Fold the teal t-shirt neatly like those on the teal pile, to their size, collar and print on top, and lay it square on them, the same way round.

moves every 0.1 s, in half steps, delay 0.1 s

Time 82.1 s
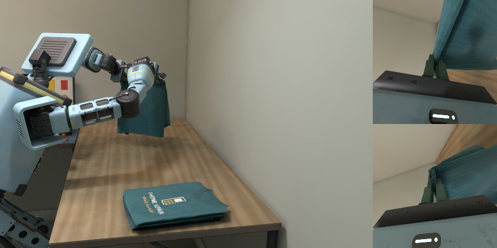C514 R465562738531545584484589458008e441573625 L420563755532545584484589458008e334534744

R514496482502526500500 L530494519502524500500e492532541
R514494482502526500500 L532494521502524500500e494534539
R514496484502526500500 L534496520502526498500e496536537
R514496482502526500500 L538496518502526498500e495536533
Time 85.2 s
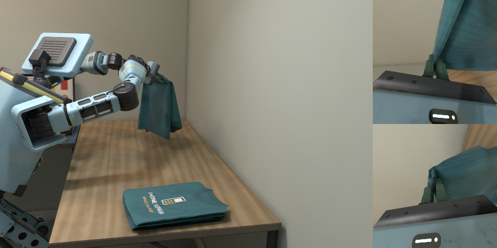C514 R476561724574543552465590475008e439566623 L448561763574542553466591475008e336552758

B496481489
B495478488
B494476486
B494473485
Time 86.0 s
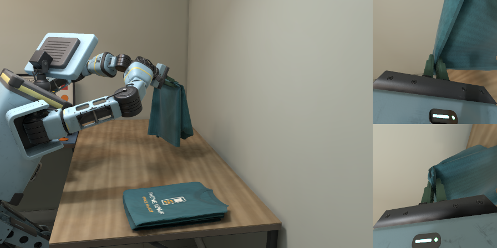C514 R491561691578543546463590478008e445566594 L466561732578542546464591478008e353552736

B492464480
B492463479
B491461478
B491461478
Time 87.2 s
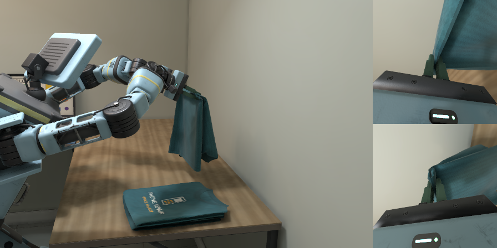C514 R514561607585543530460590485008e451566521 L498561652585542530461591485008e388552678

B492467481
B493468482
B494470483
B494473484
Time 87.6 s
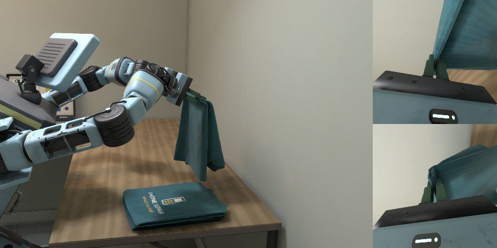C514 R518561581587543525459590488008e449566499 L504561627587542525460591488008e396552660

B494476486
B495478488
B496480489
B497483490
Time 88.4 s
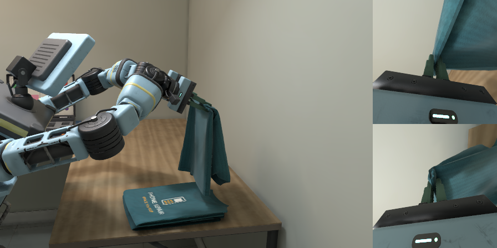C514 R520561551588543519458590491008e446566474 L509561598589542519459591490008e404552638

hold
hold
hold
L500500500
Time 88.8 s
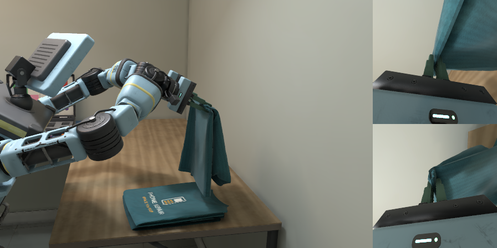C514 R520561550588543519458590491008e446566472 L509561596589542519459591491008e404552637

hold
hold
hold
hold
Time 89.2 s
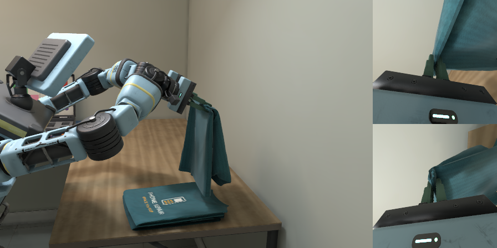C514 R520561550588543519458590491008e446566472 L510561596589542519459591491008e404552637

hold
hold
hold
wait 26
R502500500500498500500 L502500500502498500500
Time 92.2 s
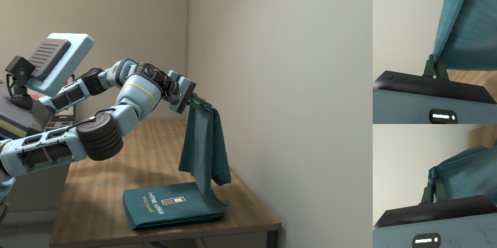C514 R520561550588543519458590491008e446566472 L510561596589542519459591491008e404552637

R506498499502498498500 L504500500502496500500
R512498499502498498500 L508500499
R516500498502498498500 L514500498502496500500
R522500500502496498500 L518500500502496498500
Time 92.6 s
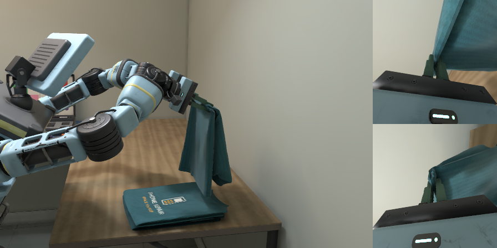C514 R522560549588542521459591490008e446566472 L511561596588542521459591490008e405552635

R528500497502496496500 L522500498502496496500
R532500499502496496500 L526500497502496496500
R536502500502496496500 L528500499502496496500
R538500500501496494500 L530500499501496494500
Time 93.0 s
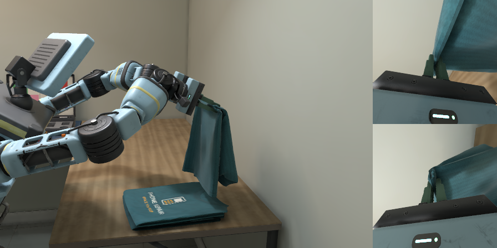C514 R528561549589539524462592490008e446568472 L516561596589539524462592490008e408553631

R538500502501496494500 L532500499501496494500
R538500502501498494500 L532500499501496494500
R536502502504498496500 L530500501501498494500
R534502502504498496500 L530500503502498496500
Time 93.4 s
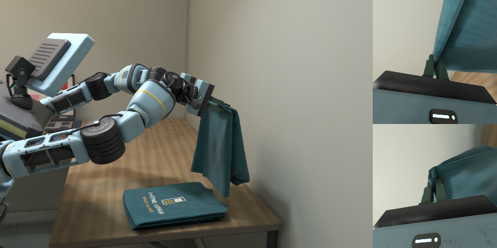C514 R537561550590536526466593489008e447569476 L523562596589536527466593490008e411556625

R534500502501498494500 L530500503502498496500
R532500503501498494500 L528500503502498496500
R531500505502498496500 L529502505504498496500
R531502507502500496500 L529504505503498494500
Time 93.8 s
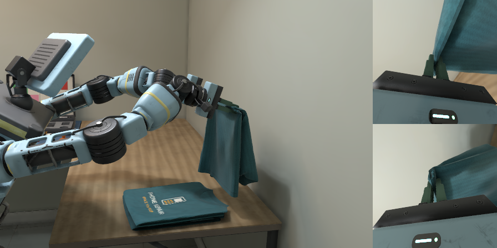C514 R544561550590532529469595490008e447571480 L530562596590533529469594490008e414558619

R529506507504500496500 L529506507
R529516507504500496500 L529514509502500496500
R529522509502500496500 L529520509502500496500
R525526509502502496500 L525528509502500496500
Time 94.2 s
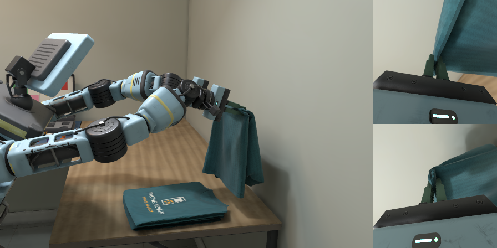C514 R551564552591530529472596491008e447572485 L536565598591530530472596491008e417562613

R517528506 L517528506
R504528502 L504528502e499506506
R494528497500500502500 L492524499500500502500
R483526494498500504500 L481524496498500504500
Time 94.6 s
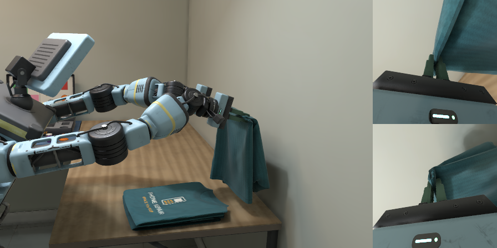C514 R553570553591528529473596492008e447575489 L539571599591528530473596492008e418565612

R475526491497500506500e506504465 L475528493497500506500
R471524491499500508500 L473526493497500508500
R471520489499500508500 L471520491499500508500
R471516489499500508500 L471514491499500506500
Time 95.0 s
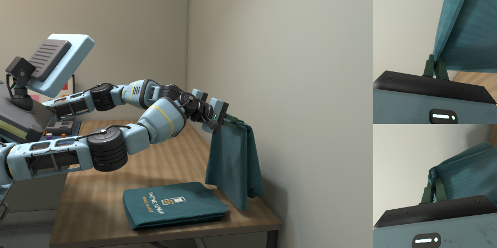C514 R548575552590533529468594490008e448577482 L534576597590533529468594490008e417565618

R471514489499500506500 L471516491499500506500
R471512489499500506500 L471514491497500506500
R469512489499500506500 L469512489497500506500
R467510490499500506500 L467510490499500506500
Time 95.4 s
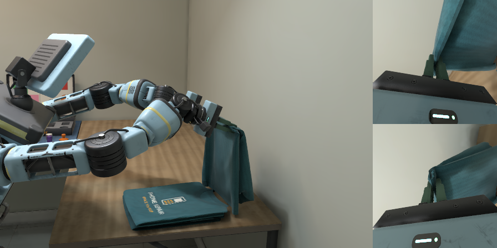C514 R542578549588538528464593489008e448578475 L527579595588538528464593488008e415564623

R467510490499500506500 L467510490499500506500e490486517
R467510490499500506500 L467510490499500506500
R469512489499500506500 L469510489499500506500
R471514489499500506500 L471514491499500506500
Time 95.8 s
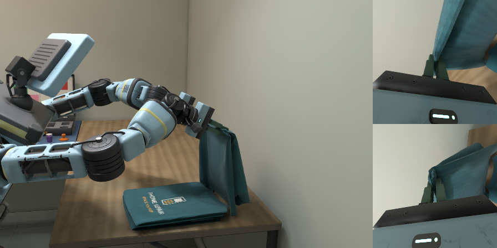C514 R534581547586542528460591487008e448579469 L520581593586542528460591487008e413562627

R471514491499500506500 L471516491499500506500
R471516491497502506500 L471518491499498506500
R473518491499500506500 L473516493499498506500
R473520491499500506500 L473518493499500506500
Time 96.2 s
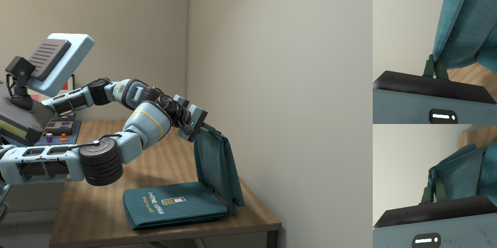C514 R528584545585546527456589486008e448580465 L513585591584546528456589486008e412562629

R473520489499500506500 L473520491499500506500
R473520491499500506500 L473522491499500506500
R475520491499502506500 L473522493497500506500
R475520493499502506500e497498486 L475522493499500506500e495498509
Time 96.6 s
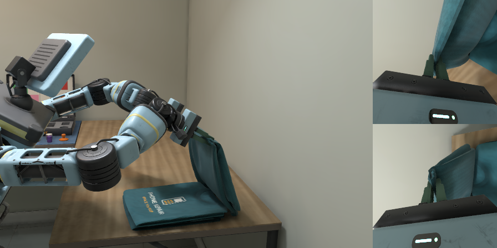C514 R522588543583550527453587485008e447581460 L508589589582550527452587485008e411562632

R477522492499500506500 L477522492498500504500e497498506
R479518492498500504500 L481518494498500504500e497498506
R483518494498500504500 L483518496
R488514497 L488514497500500504500
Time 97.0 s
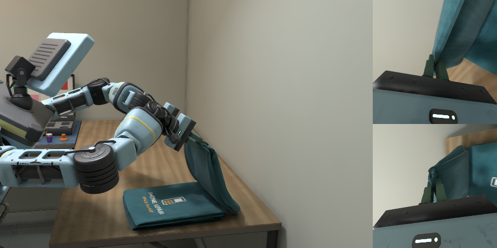C514 R517592542581553526450585484008e447581457 L503593587581553526450585484008e411562633

R490512497 L490512497
R494506497498500502500 L494506497498500502500
R496504496 L496504498
R498502500500500502500
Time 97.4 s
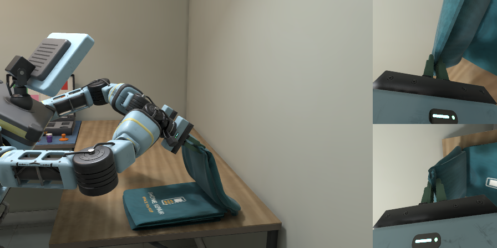C514 R516595541580554526449584483008e446582456 L501596587580554526448584483008e411563634

hold
hold
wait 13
R498502498 L496502500
R494506497 L494506499
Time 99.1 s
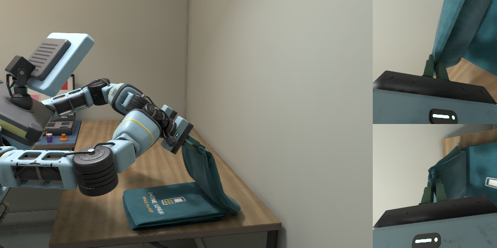C514 R515595541580554526448584483008e446582456 L501596587580554526448584483008e411563634

R489510495500500502500 L490510497500500502500
R485514494498500504500 L485514496
R481520492 L481520492498500504500
R475526491498500504500 L475526491498500504500
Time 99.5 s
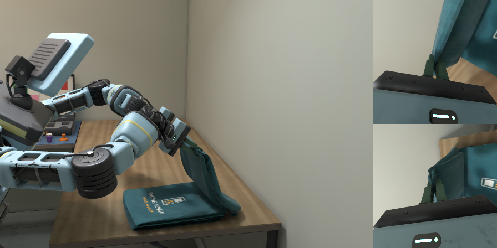C514 R513597540579556526447583483008e446583455 L498598586579555525447583483008e410563635

R472530487 L471530489498500504500
R468532487499500506500 L469534489498500504500
R469534489 L469534489499500506500
R469532489499502506500 L471532489
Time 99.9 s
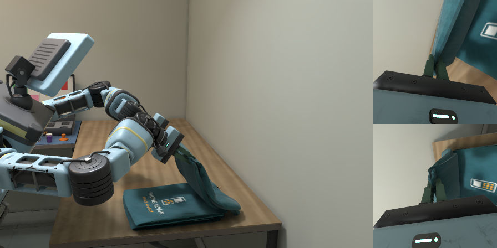C514 R507604538577558525445581482008e445586451 L492605583578558524445581482008e410566636

R468534487 L471532489498498504500
R468532487498500504500 L469534489499500506500e500504502
R468532487499500506500 L467534490499500506500
R469534489499500506500 L469534489498500504500
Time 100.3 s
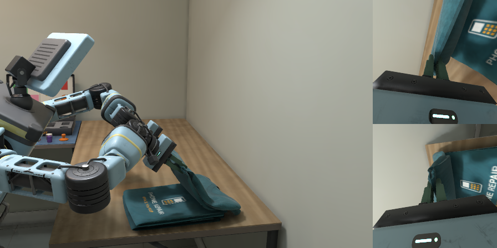C514 R500611535576561524442580482008e444589447 L485612581575561524442579482008e411568637

R469534489498500504500 L469536489498500504500
R469532489498500504500 L469534489498500504500
R469534489498500504500e495506489 L469534489498500504500
R469534489498500504500 L469534489498500504500
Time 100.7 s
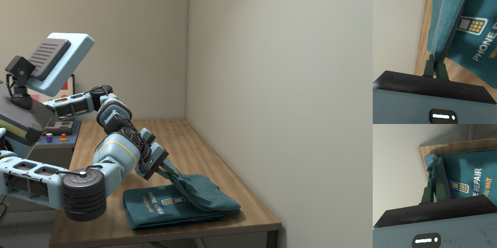C514 R493618533574563524440577481008e442592444 L478619578574563523440577481008e411570637

R469532489499500506500 L469532489501500506500
R469532489499500506500 L469532489501500506500e505506491
R469534489498500504500 L469536489498500504500
R467534490498500504500 L469534491498498504500
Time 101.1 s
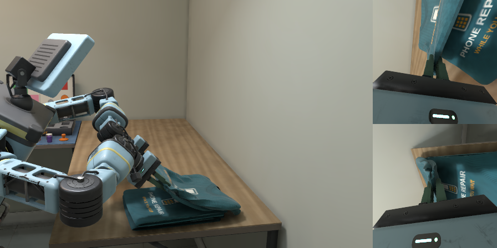C514 R486626531572566523437575480008e441595441 L472627576572566523437575480008e412573636

R467532490498500504500 L469534491498500504500
R469534489498500504500 L469534489498500504500
R471532491498500504500 L471532491
R473528491498500504500 L473528493500500504500
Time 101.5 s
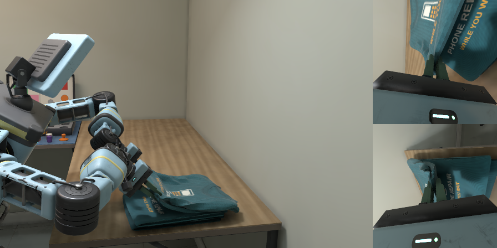C514 R480633528570568523436574479008e440598439 L465634574570568523435573479008e413577636

R477524492498500504500 L477524492
R483518494 L483518494498500502500
R489512495 L490512497
R492508499 L494508499
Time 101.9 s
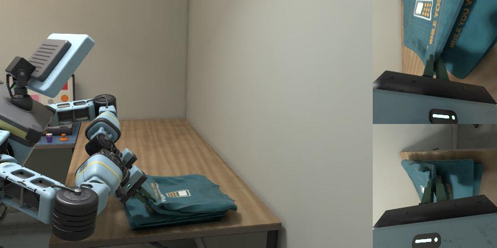C514 R475638527569569522434572479008e438601438 L461638573569569522434572479008e414580635

L496504500
R500500500500500502500
hold
R500500498
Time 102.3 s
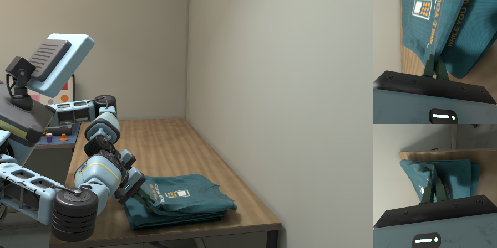C514 R475638527568569522434572479008e438601437 L460639573569569522434572479008e414581635

hold
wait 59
R496502498 L496502498
R492504499498502500500 L492504497
R485508496 L485508496e503500490
